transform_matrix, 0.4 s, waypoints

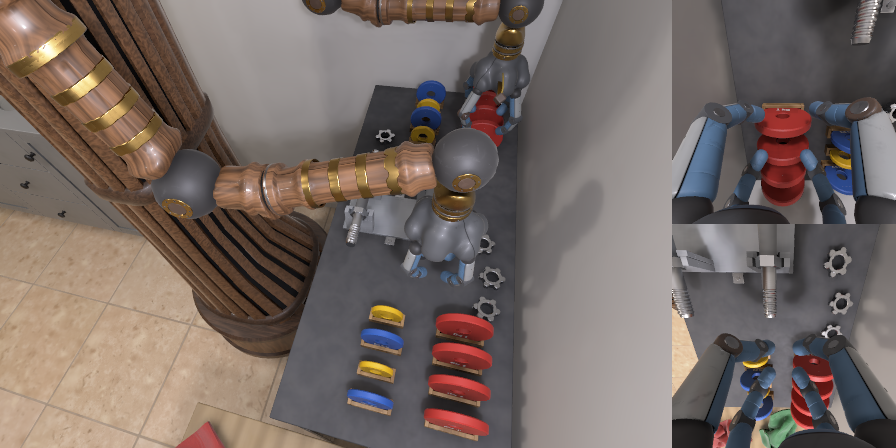R 625 -196 961, 0 -1 -100, 71 -70 1, 42, tips 0 -31 179, 31 0 179, 0 31 179, -31 0 179. L 702 267 923, 0 0 -100, -71 -71 0, 91, tips 0 61 179, 50 0 179, 0 -50 179, -50 0 179. Base. Camera 583 -547 1621, -21 50 -84, 96 26 -9
right matrix: 0.700 0.714 0.000 0.625 0.714 -0.700 -0.013 -0.196 -0.009 0.009 -1.000 0.961; gripper: 0.042; thumb: 0.000 -0.031 0.179; index: 0.031 0.000 0.179; middle: 0.000 0.031 0.179; ring: -0.031 0.000 0.179
left matrix: 0.708 -0.706 0.003 0.702 -0.706 -0.708 -0.005 0.267 0.006 0.001 -1.000 0.923; gripper: 0.091; thumb: 0.000 0.061 0.179; index: 0.050 0.000 0.179; middle: 0.000 -0.050 0.179; ring: -0.050 0.000 0.179
base: 0.000 0.000 0.000

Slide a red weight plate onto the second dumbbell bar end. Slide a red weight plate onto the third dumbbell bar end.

right matrix: 0.706 0.708 0.003 0.678 0.708 -0.706 -0.005 -0.249 -0.001 0.006 -1.000 0.959; gripper: 0.043; thumb: 0.000 -0.031 0.178; ring: -0.032 0.000 0.179
left matrix: 0.708 -0.706 0.003 0.702 -0.706 -0.708 -0.004 0.266 0.005 0.001 -1.000 0.914; gripper: 0.056; thumb: 0.000 0.040 0.179; index: 0.031 0.000 0.179; middle: 0.000 -0.035 0.179; ring: -0.035 0.000 0.179
